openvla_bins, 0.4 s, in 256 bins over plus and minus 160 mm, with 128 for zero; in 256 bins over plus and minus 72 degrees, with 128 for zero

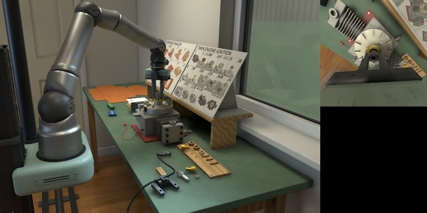R -10 -60 1405, 1 96 29, 93 10 -36, 26. Base. Camera 539, 0 -96 -29

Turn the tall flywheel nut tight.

127 129 127 128 142 132 1 128 128 128
